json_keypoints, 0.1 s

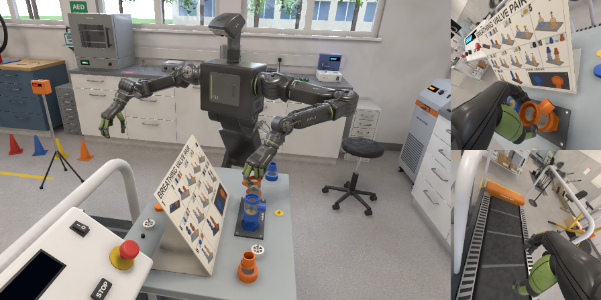R 454 -363 181, 1 3 -100, 99 -15 1, 64, tips 15 7 124, 24 86 126, 6 86 125, -10 41 66, -22 39 59. L 408 316 131, -2 1 -100, -92 39 2, 42, tips 16 -17 124, 24 -75 125, 6 -74 125, -10 -40 60, -21 -40 54. Base. Camera 1289 674 692, -79 -44 -43, -50 87 3
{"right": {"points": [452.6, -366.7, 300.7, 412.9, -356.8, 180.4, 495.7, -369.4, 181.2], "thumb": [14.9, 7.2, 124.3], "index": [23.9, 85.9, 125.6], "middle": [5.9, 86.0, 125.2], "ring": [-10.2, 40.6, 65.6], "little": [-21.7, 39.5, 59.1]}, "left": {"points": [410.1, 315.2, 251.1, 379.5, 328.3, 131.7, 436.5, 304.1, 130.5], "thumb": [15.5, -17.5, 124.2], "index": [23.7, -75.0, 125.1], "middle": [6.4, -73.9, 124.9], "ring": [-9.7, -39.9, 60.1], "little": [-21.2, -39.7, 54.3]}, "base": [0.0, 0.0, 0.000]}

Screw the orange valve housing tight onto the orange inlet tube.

{"right": {"points": [452.5, -366.6, 300.8, 412.9, -356.6, 180.5, 495.6, -369.2, 181.3], "thumb": [15.0, 7.2, 124.3], "index": [23.9, 86.1, 125.6], "middle": [5.9, 86.1, 125.3], "ring": [-10.3, 40.6, 65.2], "little": [-21.5, 39.5, 59.1]}, "left": {"points": [410.8, 315.0, 251.1, 391.3, 330.8, 131.4, 427.0, 300.3, 130.8], "thumb": [16.2, -35.2, 120.5], "index": [22.7, -65.6, 123.4], "middle": [6.3, -65.9, 122.6], "ring": [-9.8, -40.0, 58.6], "little": [-21.1, -40.4, 52.6]}, "base": [0.1, -0.2, 0.000]}
